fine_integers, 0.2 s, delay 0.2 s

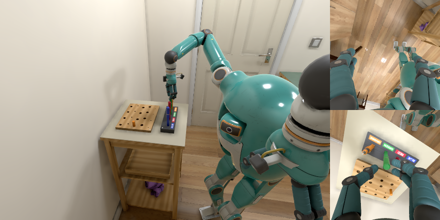R 296 -388 1014, 1 0 -100, -10 99 0, 30, tips 0 -24 146, 12 23 147, -12 23 146. L 318 371 1203, 0 0 -100, 0 -100 0, 126, tips 0 75 145, 12 -74 147, -12 -74 147. Base. Camera 562 499 1525, -21 -81 -55, -97 26 -1
29597,-38819,101380,-1641,31313,55,2968,0,-2401,14589,1151,2284,14682,-1152,2272,14640,31762,37062,120283,31403,4,2,12610,0,7514,14545,1151,-7403,14656,-1152,-7403,14656,0,0,0

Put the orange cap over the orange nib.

35629,-37608,101454,-1637,31312,66,3820,0,-2824,14576,1152,2726,14679,-1152,2715,14633,31754,37073,120276,31401,4,2,12610,0,7514,14545,1152,-7403,14656,-1151,-7403,14656,-12,-11,0
